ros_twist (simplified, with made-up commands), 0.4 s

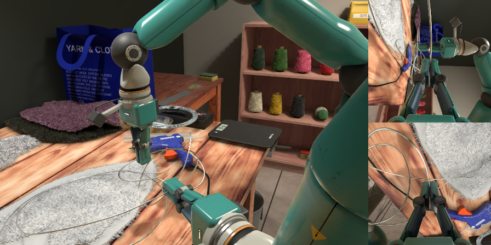R 566 -159 123, -4 1 -100, 65 -76 -4, 0. L 503 27 159, 50 -86 0, 0 0 100, 1. Camera 504 452 446, -5 -93 -37, -100 6 -2

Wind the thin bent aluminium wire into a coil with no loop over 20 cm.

right_twist: {linear: {x: -0.002, y: -0.001, z: 0.001}, angular: {x: 0.00, y: 0.00, z: 0.02}}
right_gripper: {position: 0.026}
left_twist: {linear: {x: 0.000, y: 0.000, z: 0.000}, angular: {x: 0.00, y: 0.00, z: 0.00}}
left_gripper: {position: 0.000}
